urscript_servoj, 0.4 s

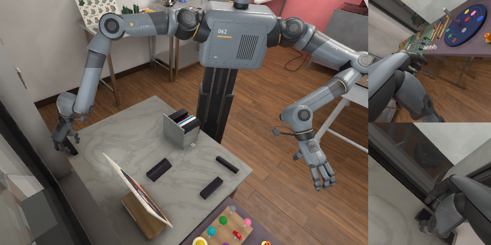R joints 51 88 -112 71 108 -10 31, 394 -706 75, -16 12 -98, 77 -60 -20, 36, tips 16 20 124, 26 73 125, 6 73 124, -13 40 67. L joints 42 73 -75 121 12 -77 89, 545 277 203, 9 30 -95, -96 -23 -16, 96, tips 17 26 116, 30 -118 116, 6 -120 116, -19 -120 113. Torso joints 854. Base. Camera 1003 -206 854, -72 1 -69, -4 100 6
servoj([0.8915, 1.5424, -1.9626, 1.2449, 1.8772, -0.1795, 0.5330]) # right
rq_move(159) # right
set_thumb([0.016, 0.020, 0.124]) # right
set_index([0.026, 0.073, 0.125]) # right
set_middle([0.006, 0.073, 0.124]) # right
set_ring([-0.013, 0.040, 0.067]) # right
servoj([0.7397, 1.2661, -1.3169, 2.1199, 0.2072, -1.3406, 1.5562]) # left
rq_move(0) # left
set_thumb([0.017, 0.026, 0.116]) # left
set_index([0.030, -0.118, 0.116]) # left
set_middle([0.006, -0.120, 0.116]) # left
set_ring([-0.019, -0.120, 0.113]) # left
set_torso([0.854])
set_base([0.000, 0.000, 0.0000])

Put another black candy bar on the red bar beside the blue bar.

servoj([0.8655, 1.4884, -1.9712, 1.1473, 1.9907, -0.1898, 0.5322]) # right
rq_move(161) # right
set_thumb([0.016, 0.021, 0.124]) # right
set_middle([0.006, 0.074, 0.125]) # right
set_ring([-0.013, 0.041, 0.067]) # right
servoj([0.7382, 1.2630, -1.3189, 2.1154, 0.2039, -1.3390, 1.5576]) # left
set_thumb([0.017, 0.025, 0.116]) # left
set_middle([0.006, -0.120, 0.117]) # left
set_ring([-0.019, -0.120, 0.114]) # left
set_torso([0.856])
set_base([0.000, 0.000, 0.0004])
